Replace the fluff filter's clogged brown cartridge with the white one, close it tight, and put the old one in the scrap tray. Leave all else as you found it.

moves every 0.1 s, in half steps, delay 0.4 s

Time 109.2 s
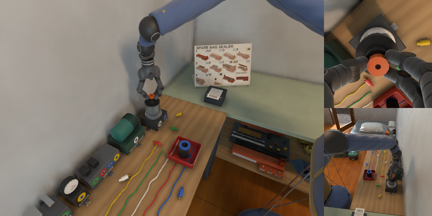C540 R478629435500600500598500521022t500475676i515520678m485519678e581503447

R497498503501604502500
R499498503501602502500i500487496m500485495e499534518
R499498503503600501500
R501496502503600501500
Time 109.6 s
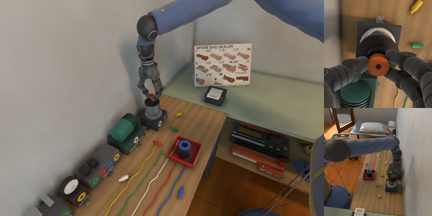C540 R478629435501600500584499446022t500475676i515521678m485520678e581511453

R501496502503600501500
R501498502502602499500
R501496502502600499500e493528505
R503496501502600499500
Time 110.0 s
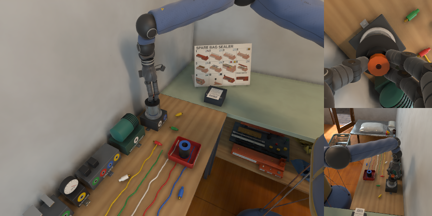C540 R478629435500600499525499403022t500475676i515521678m485520678e582518457

R502496499504602498500
R502496499504600498500
R502496499502600499500e492524501
R502496499502598499500
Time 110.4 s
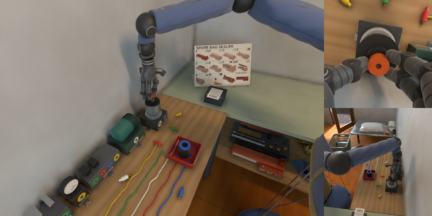C540 R478629436500600499452499412022t500475676i515521678m485520678e583525461

R501496497502598499500e492510497
R501496497501596497500e490502491
R501496497499596498500e491502493
R500496496500582500500t500508497i500493497m500492497e493502494
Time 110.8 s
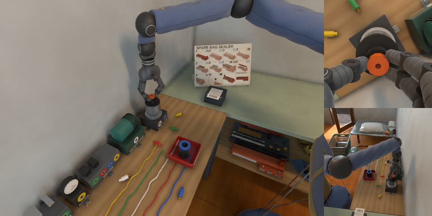C540 R478629435499600499405499468022t500475676i515520678m485519678e583531463

R500496496500550500500t500502500i500499500m500499500e492496492
R502496495499522498500t500499500i500502500m500502500
R500496496499508498500t500498500i500503500m500503500
Rt500497500i500504500m500504500
